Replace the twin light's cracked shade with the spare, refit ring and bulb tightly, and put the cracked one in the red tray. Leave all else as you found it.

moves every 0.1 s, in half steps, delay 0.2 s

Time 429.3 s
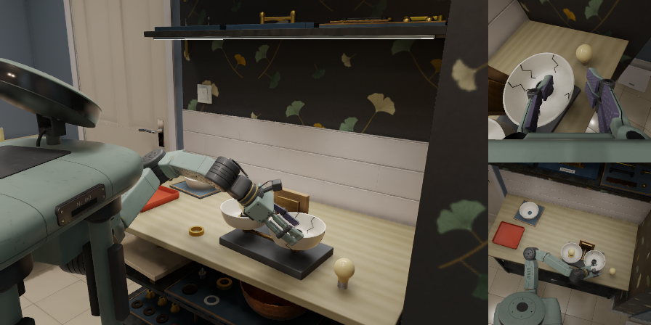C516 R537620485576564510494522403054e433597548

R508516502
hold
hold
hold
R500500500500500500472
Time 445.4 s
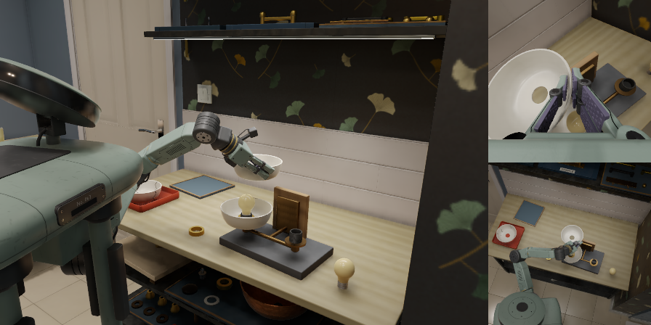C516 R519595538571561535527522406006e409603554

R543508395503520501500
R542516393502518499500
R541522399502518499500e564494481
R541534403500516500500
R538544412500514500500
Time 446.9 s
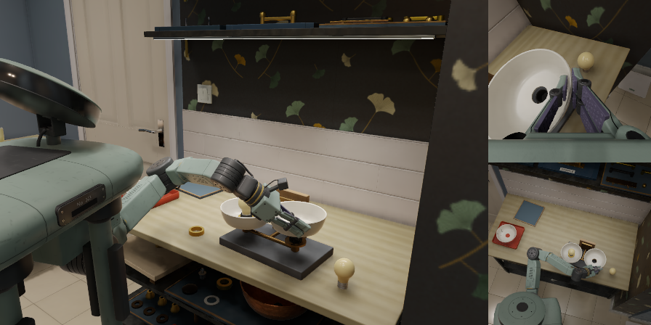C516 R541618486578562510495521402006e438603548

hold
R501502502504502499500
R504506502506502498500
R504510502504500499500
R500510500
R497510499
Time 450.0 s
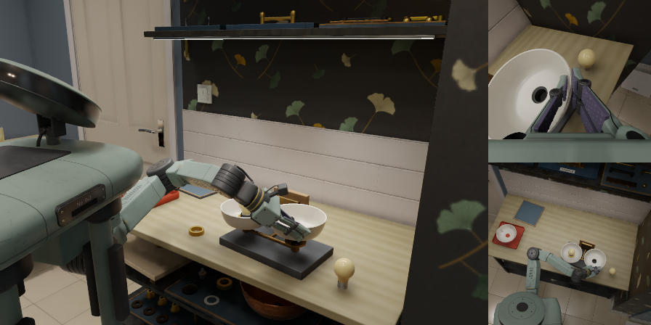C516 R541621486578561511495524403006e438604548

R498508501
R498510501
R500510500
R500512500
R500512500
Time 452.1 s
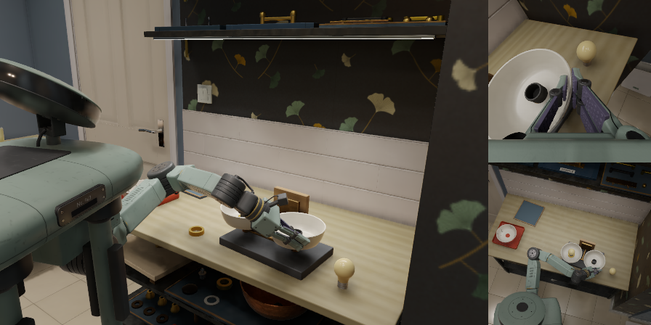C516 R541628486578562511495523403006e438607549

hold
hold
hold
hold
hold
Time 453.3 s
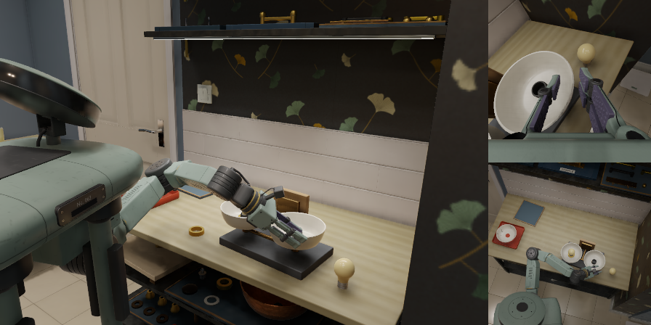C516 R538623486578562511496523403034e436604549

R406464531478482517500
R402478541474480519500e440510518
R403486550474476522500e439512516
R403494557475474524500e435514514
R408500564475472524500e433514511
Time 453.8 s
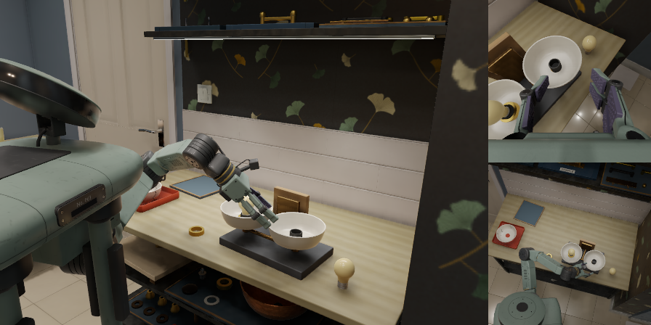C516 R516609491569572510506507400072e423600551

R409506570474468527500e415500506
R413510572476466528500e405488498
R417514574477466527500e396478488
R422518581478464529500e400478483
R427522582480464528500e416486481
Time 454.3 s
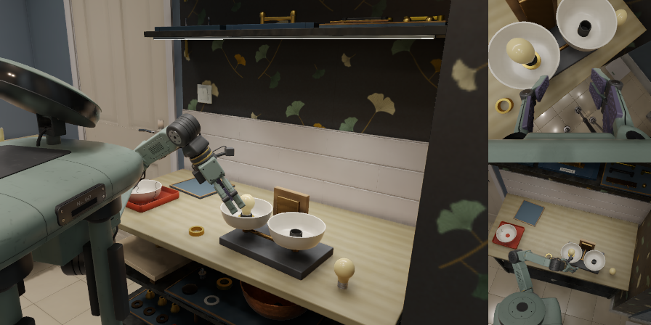C516 R492609507550586507532490406072e403602554

R432528586483462528500e420478474
R438534587484464527500e432478473
R442538586489464527500e450492483
R448546588491466525500
R455558585492468524500
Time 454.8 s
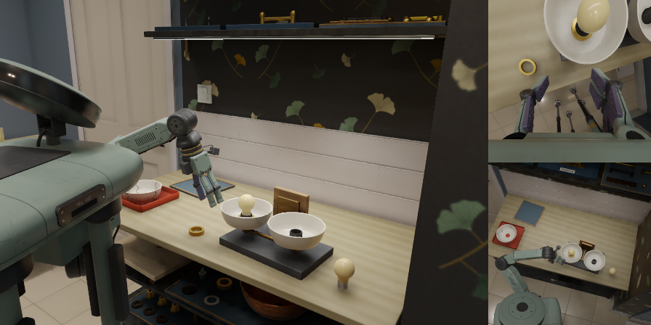C516 R474615528527596503562486423072e381597548

R465566578494470523500e476484485
R473572564496474519500e483480485
R482568545498480516500
R492558524499486510500
R498540511502492506500
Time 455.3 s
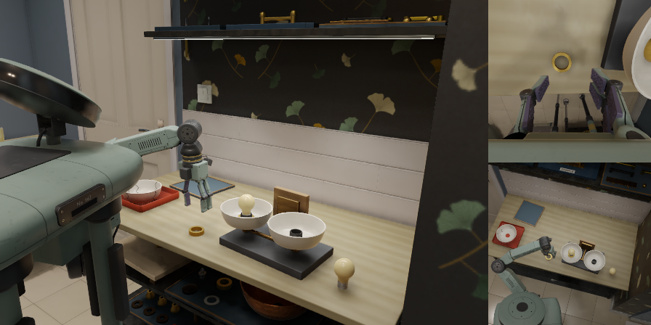C516 R463630549505600500583496444072e374596546

R499520503
hold
R502500499500500500500
hold
R500502500500498500500
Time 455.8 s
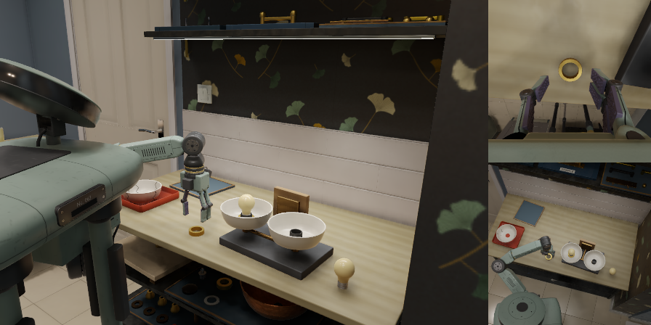C516 R462639552500600500587500450072e374598546

R500518500500486500500
R502538499500474500500
R502550499500466500500
R502552499500464500500
R500544500500470500500
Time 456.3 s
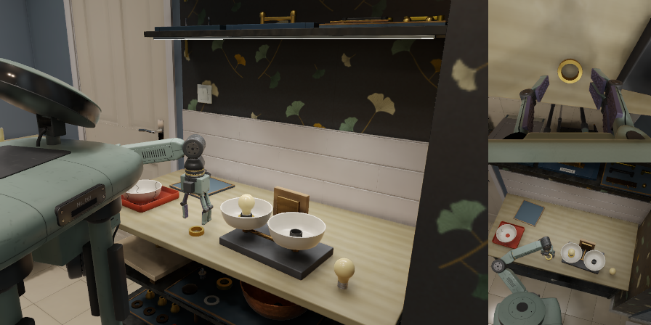C516 R462643552500600500591500459072e374598546

R500530500500480500500
R500516500499488498500
hold
R500500500500500500500
hold
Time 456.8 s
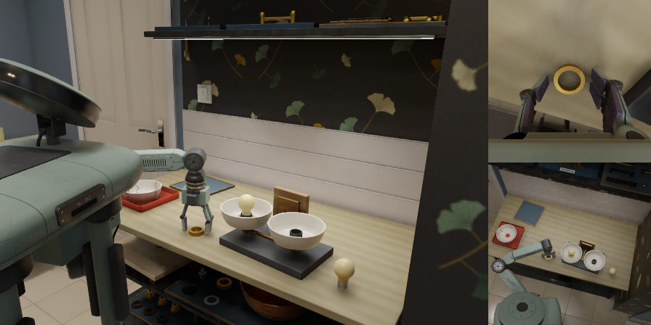C516 R462653552500600500598500480072e373600547

R500498500500500500477
R499500503
R499500503
hold
hold
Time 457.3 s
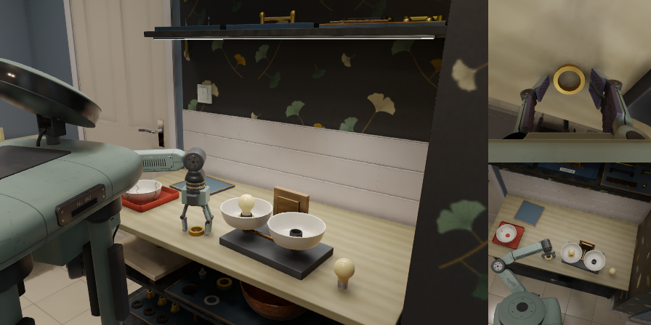C516 R462652552500600499598500481069e372600546

hold
hold
hold
R500480500500496500500
R502456499500490500500
R503426493500482500500
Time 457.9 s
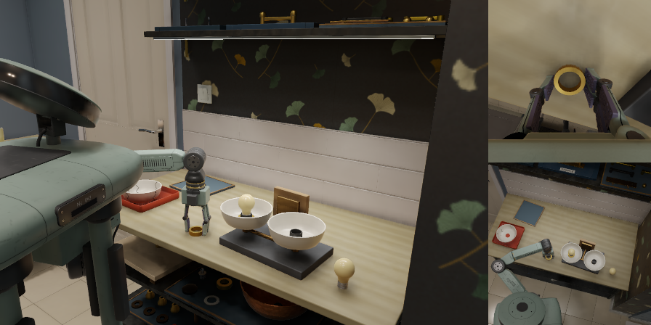C516 R462653552500600499598500481053e372600547

R508406487500476500500
R515398476501474502500e524444482
R524398465501472502500e536458493
R535408455500472500500e548468500
R544414447500472500500e555462497
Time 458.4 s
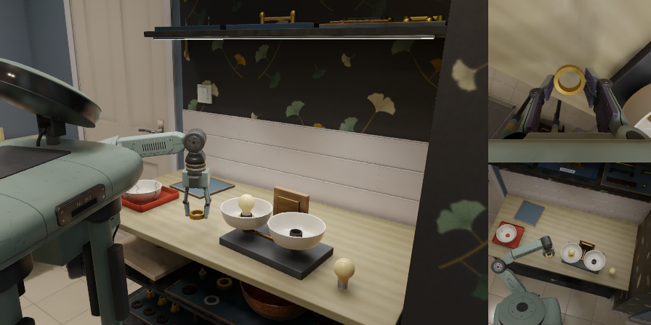C516 R464633550500600500600500497053e375589543

R554426440500472500500e568468501
R564432434500472500500e581478506
R569448435500472500500e589482504
R576456433500472500500e595482499
R583464433500470500500e600486496
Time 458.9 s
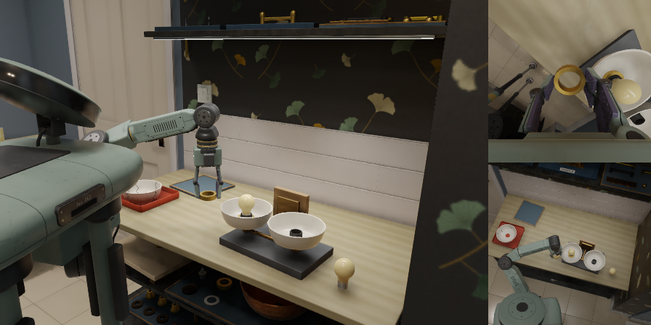C516 R476612536500600500597500522053e391581543

R589472436499470498500e609496495
R593484441499472498500e603492485
R593492445499474498500e595486473
R597500450502472499500e596490468
R603506453502470499500e599500465
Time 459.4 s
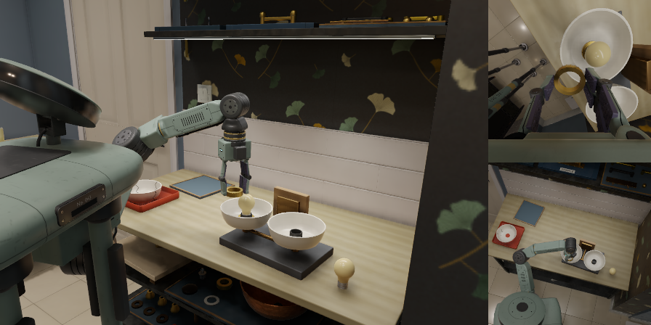C516 R498603519499600500588501547053e418578541

R603516460501472497500e596504463
R603522468501472497500e589508460
R600532474501472497500
R595542480501474497500
R574552489501478497500
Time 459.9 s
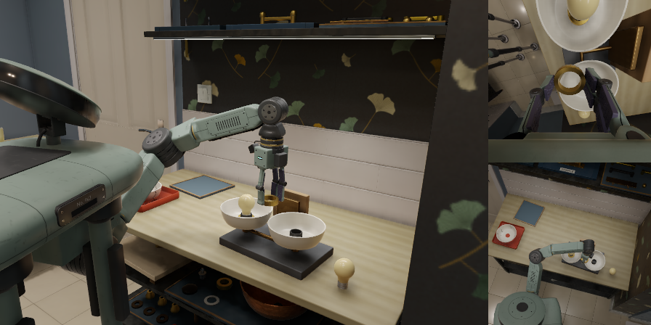C516 R523605507499600500574501568053e443577531

R553556496501480497500
R527556501501482497500
R511552502500486500500
R499538503500490500500
R498524501
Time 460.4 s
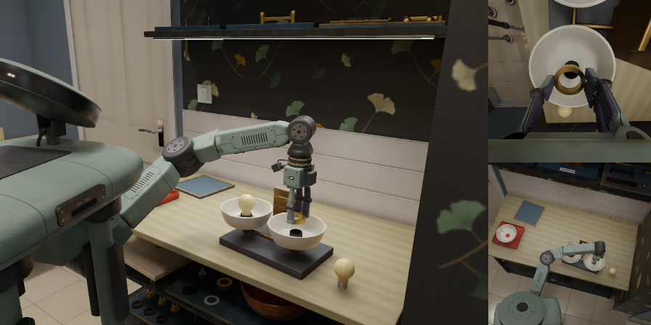C516 R541618504500600500559500581053e457582526

R498512501500498500500
hold
hold
hold
R500500500499500498500
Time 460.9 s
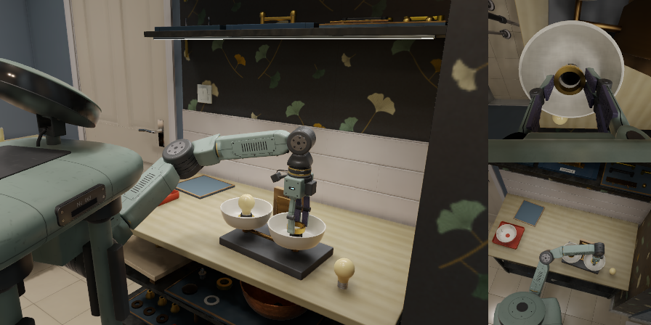C516 R541624504499600500555500584052e456584528

R501504502
R501508504
R501510504
R501510502
R500510500
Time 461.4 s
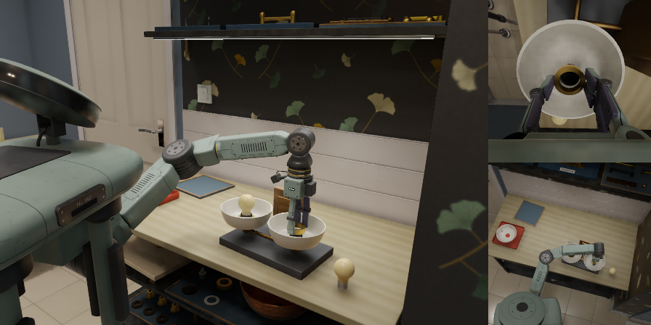C516 R541625505500600500555500584052e456584528

R499512498
R500512500
R500512500
R500510500
R500510500
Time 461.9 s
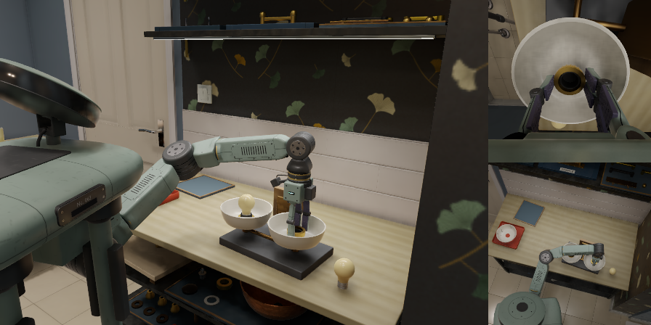C516 R541628505500600500555500584052e456585529

R500510500
R500512500
R500510500
R500500500
hold
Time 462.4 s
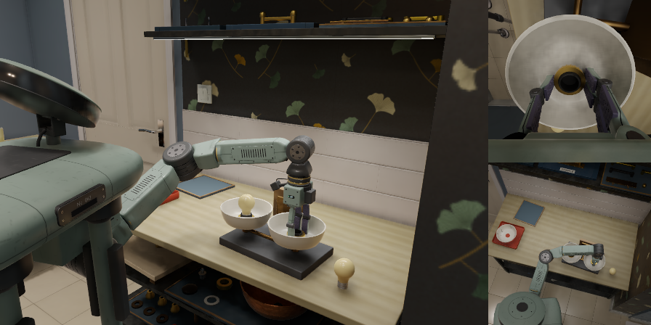C516 R541631505500600500555500584053e455586530

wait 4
R500500500500512500500
R500500500500526500500
R500500500500550500500
R500500500500572500500
R500500500500592500500
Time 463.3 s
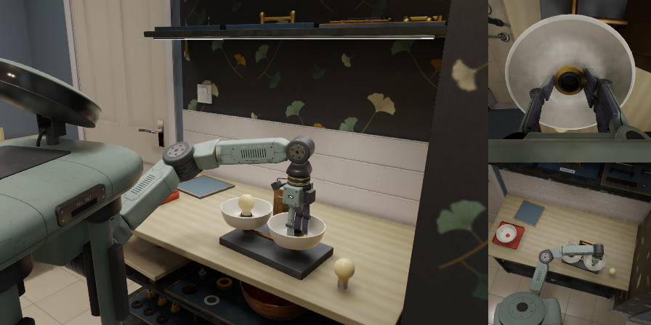C516 R541631505500600500562500579052e456587530

R500500500500606500500
R500500500500612500500
R500502500500614500500
R500502500500612500500
R500502500500614500500
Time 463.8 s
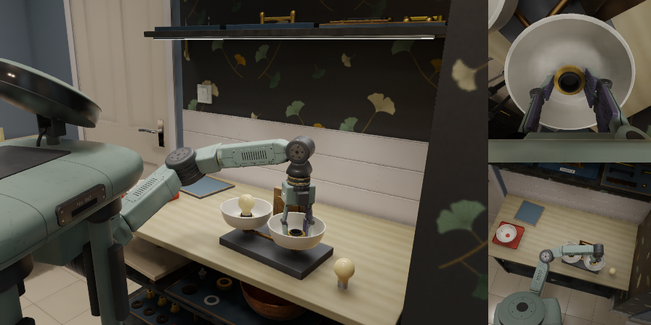C516 R541631505500600500600500507052e457591532

R500502500500612500500
R500502500502612499500
R500500500502612499500e508524504
R500500500500612500500
R500500500501612502500
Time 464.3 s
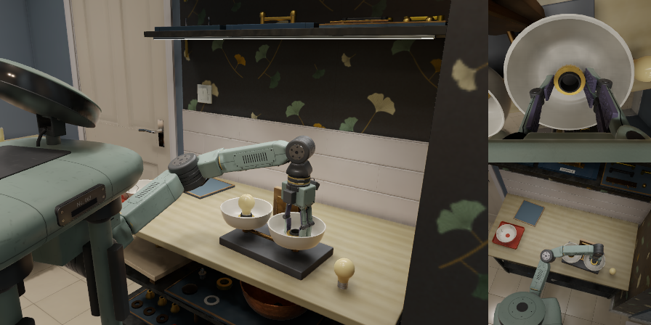C516 R541631505501600500559500420052e459596533

R500500500501614502500e499494498
R500500500502614499500
R500500500502612499500
R500500500500614500500e504506499
R500500500503616501500e496490498
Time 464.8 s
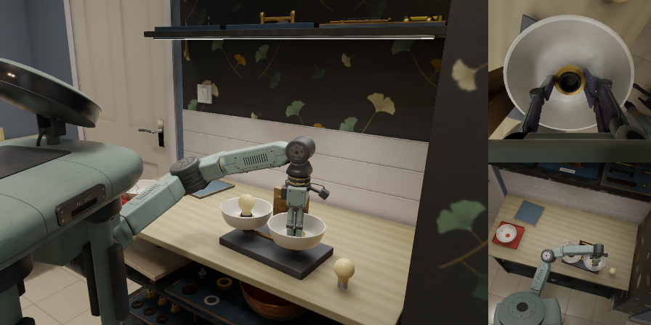C516 R541631505500600500464500407052e460599533

R500500500502614499500
R500500500500612500500
R500500500500614500500e501506502
R500500500502612499500e493488500
R500500500502612499500
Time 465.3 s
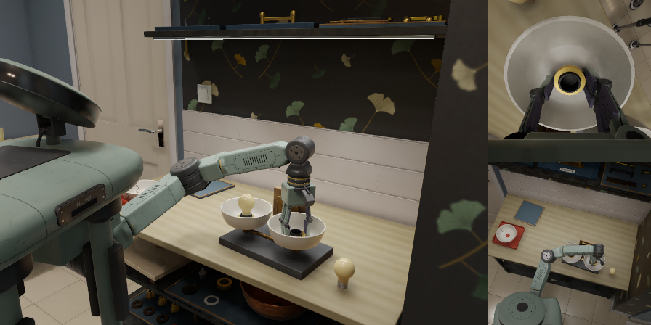C516 R541631505500600500401500483052e460599533

R500500500500612500500
R500500500501614502500e504508499
R500500500501614502500e498490497
R500500500500612500500
R500500500503608501500
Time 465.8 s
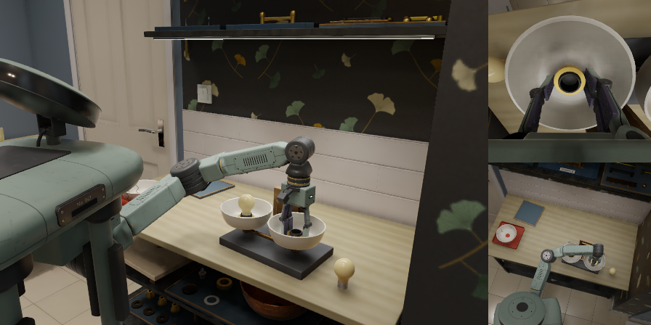C516 R541631505501600500426501567052e460600533

R500500500503592501500
R500500500502572499500
R500500500500538500500
R500500500500514500500
hold
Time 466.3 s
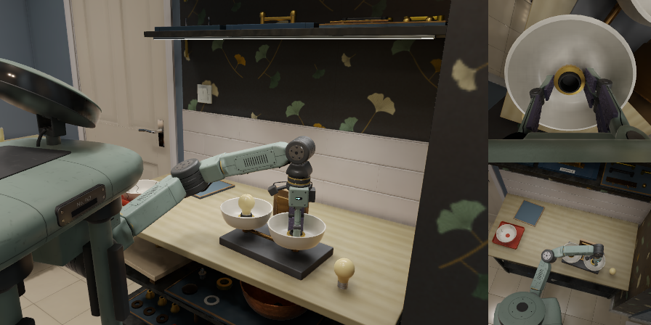C516 R541631505500600500513500599052e460600533

hold
R500502500500490500510
R500502500500474500500
R500502500500450500500
R500500500500428500500
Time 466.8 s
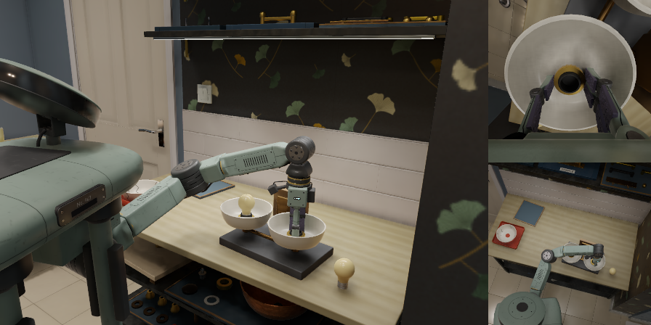C516 R541631505500600500517500599053e461600533

R500498500500406500500
R500500500500396500500
R500500500499390498500
R501500502499388498500
R501500502500390500500
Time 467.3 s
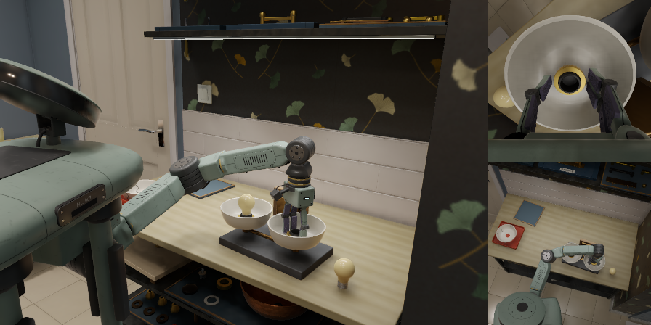C516 R541631505500600500460500592062e460598533

R500500500498386501500
R500498500499386498500
R500500500499386498500
R500500500500390500500
R500500500498388501500
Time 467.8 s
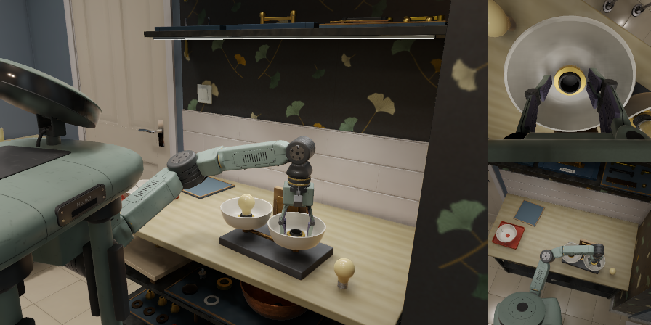C516 R541631505500600500400500505062e458593532

R500500500499388498500e495486496
R500500500500388500500e497496499
R500500500500386500500
R500500500500390500500e501504502
R500500500499388498500
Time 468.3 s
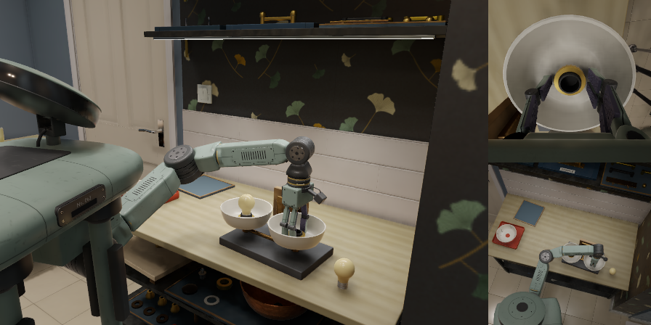C516 R541631505500600500442500418062e456589531

R500500500499388498500e498500501
R500500500500388500500e501504502
R499500498498386501500
R500500500498388501500e498494497
R500498500500388500500e500502500
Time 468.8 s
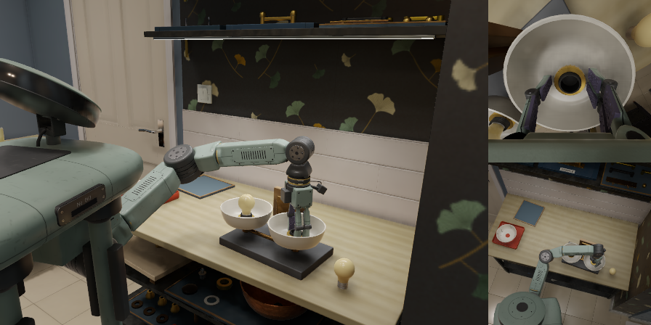C516 R541631505501600500538500407062e456589531

R500500500500390500500
R500502500500388500500e500502500
R500500500500386500500e501504502
R500500500499388498500
R500500500499386498500e499502503
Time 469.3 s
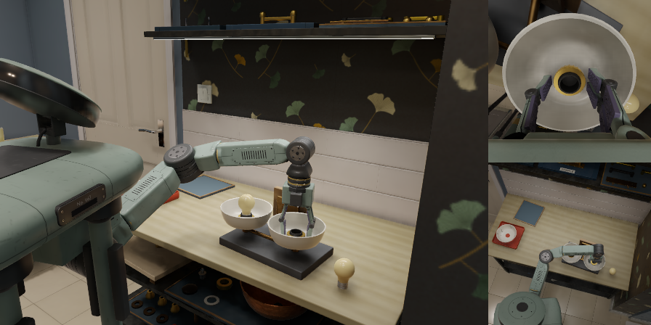C516 R541631505500600500598500483062e456588531

R500500500500390500500
R500500500498410501500
R500498500500432500500
R500500500500462500500
hold
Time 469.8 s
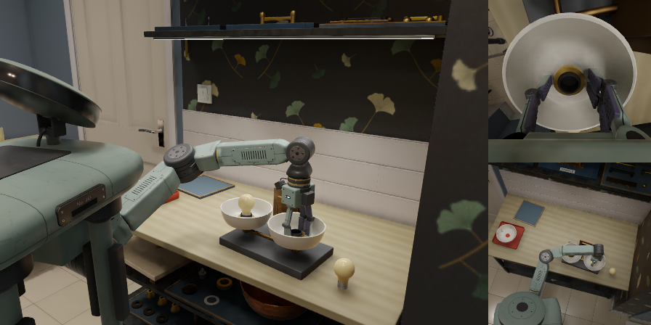C516 R541631505500600500571500570062e456588530

R500500500500498500500
hold
hold
R500500500500512500487e503510505
R500500500500526500500
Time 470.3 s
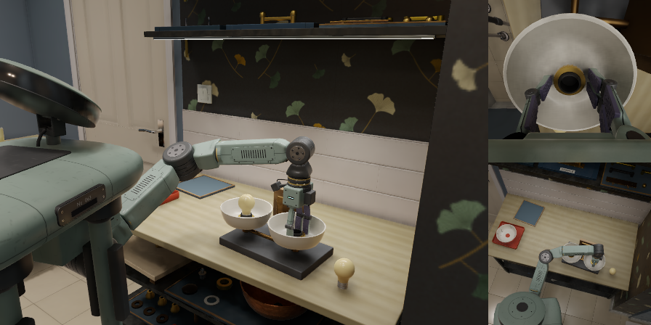C516 R541631505500600500558500581063e455586530

R500502500500550500500
R500500500500572500500
R500500500500594500500
R500500500500604500500
R500500500500612500500
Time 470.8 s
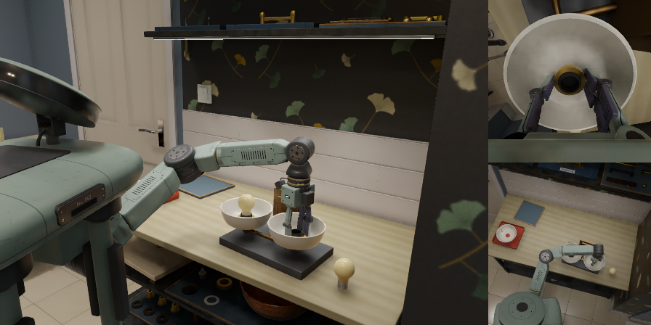C516 R541631505500600500582500558053e456589531

R500500500500614500500
R500500500500614500500
R500500500502612499500
R500500500502614499500
R500500500500612500500
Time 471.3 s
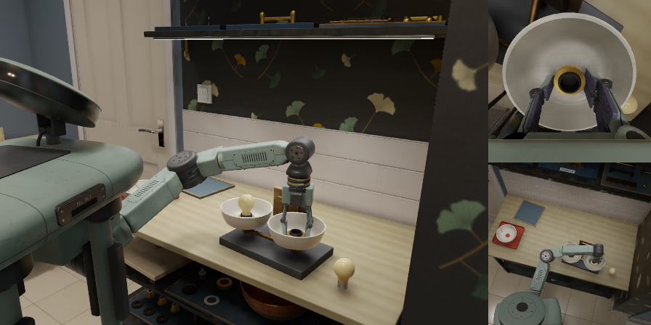C516 R541631505500600500594499465053e458594533

R500500500501612502500e513526501
R500500500501612502500
R500500500500612500500e502502499
R500500500502612499500e494488499
R500500500502614499500
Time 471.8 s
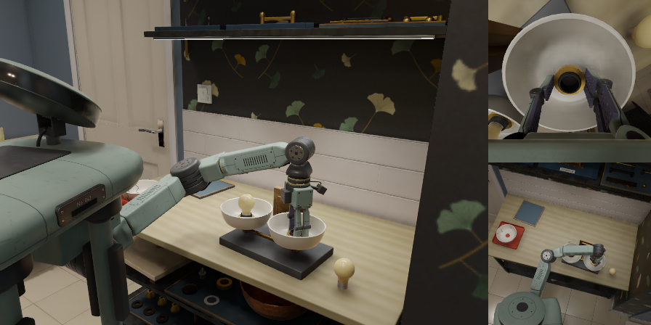C516 R541631505500600500520500402053e460600533

R500500500500612500500
R500500500502612499500e500496500
R500500500502614499500
R500500500502612499500e500496500
R500500500500612500500
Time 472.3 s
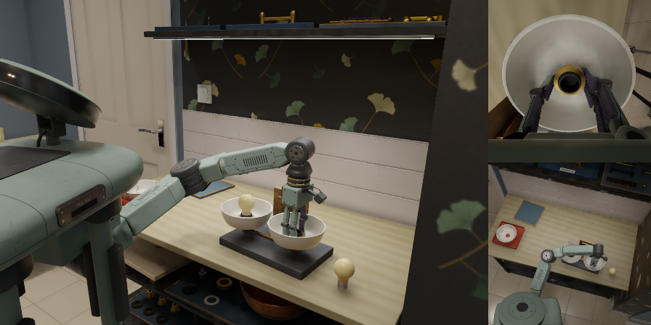C516 R541631505501600500428500431053e460599534

R500500500500612500500e500498500
R500500500502614499500e499492498
R500500500502614499500
R500500500502614499500
R500500500500610500500e500498500
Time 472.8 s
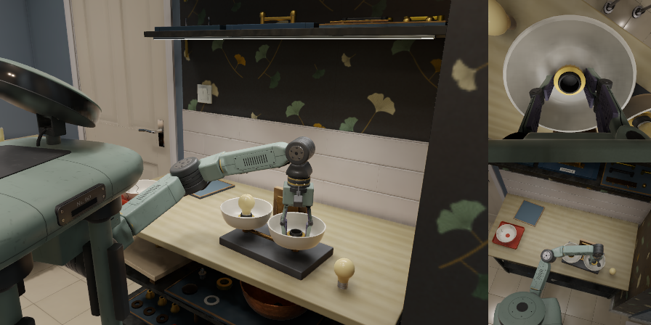C516 R541632505500600500403500524053e460599533

R500500500501614502500e498490497
R500500500501612502500
R500500500502608499500
R500500500502594499500
R500500500502570499500
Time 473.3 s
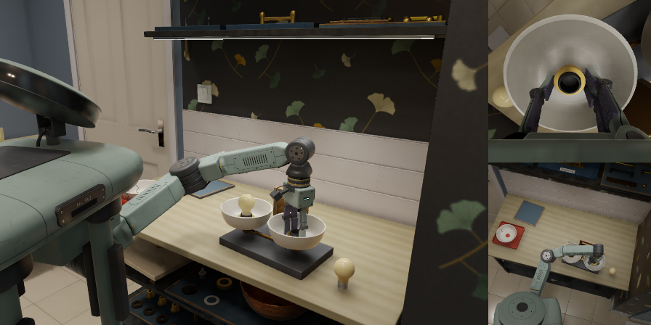C516 R541632505500600500459501591053e460599533

R500500500501540502500
hold
hold
hold
R500500500502490499510
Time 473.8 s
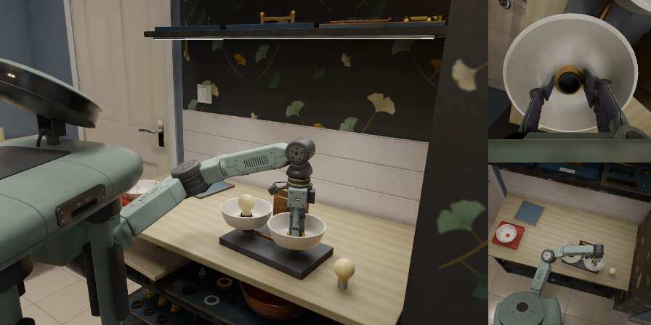C516 R541632505500600500520500598053e461601534

R500500500502474499500
R500500500500450500500
R500500500500426500500
R501500502500406500500
R500498500499396498500
